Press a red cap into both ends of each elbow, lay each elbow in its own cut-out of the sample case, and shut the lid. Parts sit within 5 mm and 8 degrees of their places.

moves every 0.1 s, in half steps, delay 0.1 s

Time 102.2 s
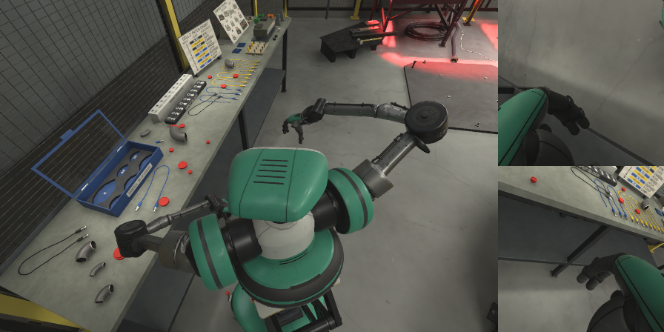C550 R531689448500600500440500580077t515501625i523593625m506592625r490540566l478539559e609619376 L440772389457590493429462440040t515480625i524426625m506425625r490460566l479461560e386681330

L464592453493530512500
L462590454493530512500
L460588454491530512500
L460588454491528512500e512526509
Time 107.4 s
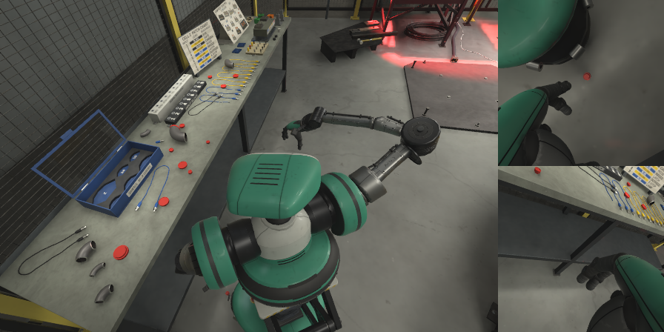C550 R531703448500600499441501580077t515501625i523593625m506592625r490540566l478539559e614642380 L408870347432569524435428522087t515480625i526366608m504390625r490460566l479461560e418738327

R500542500e508570510 L500542498i500497498e478544497
R500542500500500498500e508572510 L500542500i500498498e478544497
R500542500e508574510 L500544498i500498497e480546495
R500544500e508576510 L502544498e482548495
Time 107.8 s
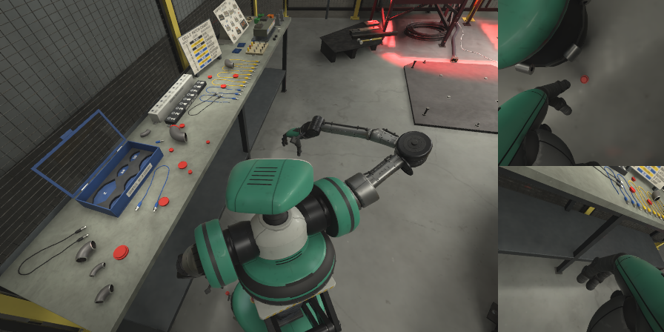C550 R531712449500600499441501580077t515501625i523593625m506592625r490540566l478539559e616654382 L408878347432569524435428523088t515480625i526364605m504390625r490460566l479461560e415746327

R500544500e506576510 L500544498500500500500i500497498e484548497
R500540500e506572510 L500542500e482546497
R498540500e504572510 L500542500i500498498e480546497
R498542500e504574510 L500542500i500498497e480548495
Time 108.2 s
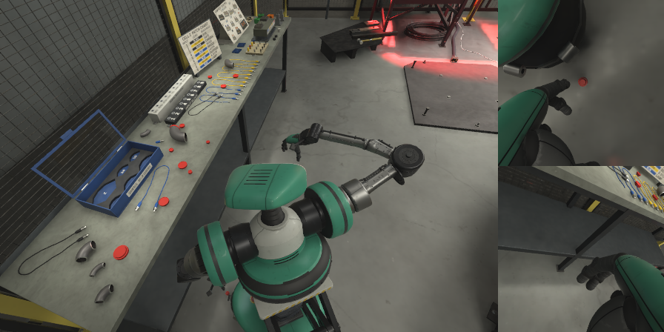C550 R531722449500600499441501581077t515501625i523593625m506592625r490540566l478539559e618674384 L409889347432569524435428522089t515481625i526363604m504390625r490460566l479461560e410759326

R500544500e504574508 L500542500i500498497e480548495
R500542500e502566506 L500542500e480548495
R500542498e500560504 L498542500i501495495e482548495
R500538498e498554502 L498540500i501496496e482546495
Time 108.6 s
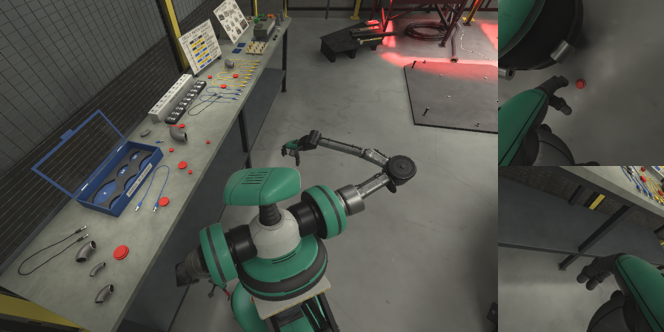C550 R531732449500600499441501581077t515501625i523593625m506592625r490540566l478539559e618688385 L409898347432569524434428523090t515480625i526360601m504390625r490460566l479461560e406769325

R500536500e498548498 L500538502e482546495
R500538498e498546496 L500538504e482546493
R502540498e498548494 L498540502e484548493
R502534498500498500500e498548494 L498538502e482546491
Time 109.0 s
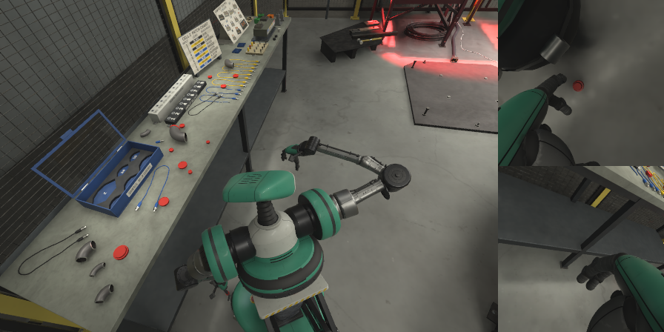C550 R531740448500600499441501581077t515501625i523593625m506592625r490540566l478539559e618699384 L408906347432569524434428522092t515481625i527357597m504390625r490460566l479461560e402779324

R502526498e496548494 L498528504e478542489
R500514498500500500500e498540496 L498518506502500502500e479530487
R500502498502500500500e500522498 L498506506e492514490
Re502506500 L498500504e502502494
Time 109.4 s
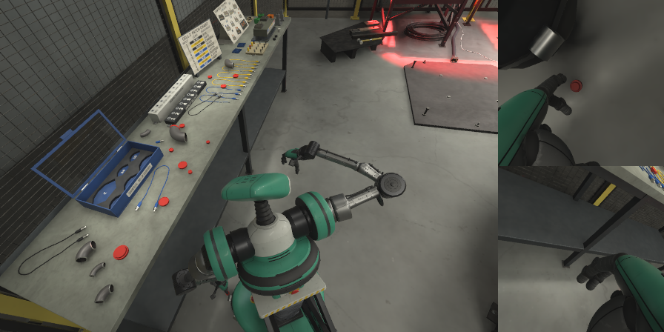C550 R531745448500600500440500580077t515501625i523593625m506592625r490540566l478539559e617707383 L408912348432569524435427522092t515480625i527357597m504390625r490460566l479461560e398785321

R502500498
hold
hold
Li499502503m500503501r500503499
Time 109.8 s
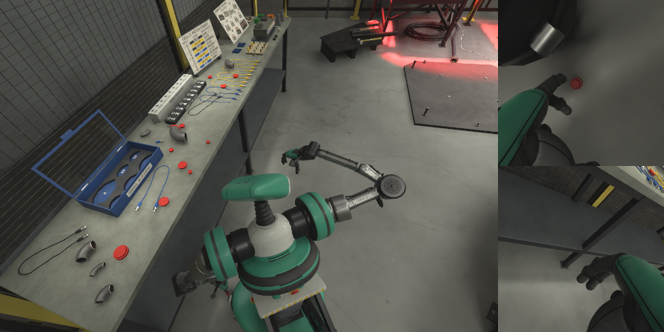C550 R531744448500600501440500580077t515501625i523593625m506592625r490540566l478539559e617707383 L408911349431568524435427522092t515481625i527357597m504390625r490460566l479461560e399785321

Li499503504m500508501r499500504
Li499505505m499508501
Li499504504m499508501r499500504
Li499503504m499508501r499499504
